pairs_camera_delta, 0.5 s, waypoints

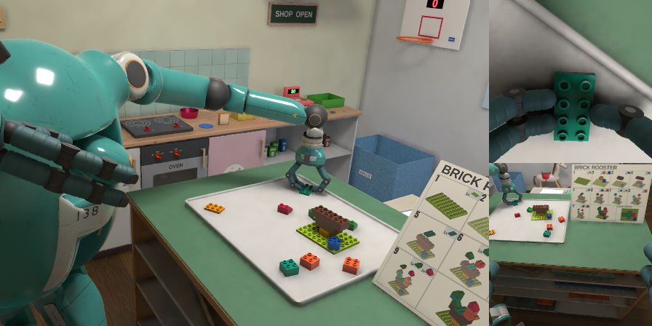R -162 -2 457, 66 25 71, 64 31 -70, 126, tips 0 -75 146, 12 74 147, -12 74 147. L 190 84 1378, -5 93 37, 91 20 -37, 26, tips 0 24 129, 12 -19 131, -12 -19 131. Base. Camera 591, 6 -92 -38

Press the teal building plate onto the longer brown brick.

R: position x=+0 y=+0 z=+0 | L: position x=+3 y=-19 z=-26 rotation rx=-0.1 ry=+1.6 rz=+0.7 grip=-16 thumb thumb_x=+0 thumb_y=-6 thumb_z=-2 index index_x=+0 index_y=+5 index_z=-2 middle middle_x=+0 middle_y=+4 middle_z=-1 | base forward=+0 left=+0 turn_left=+0.0
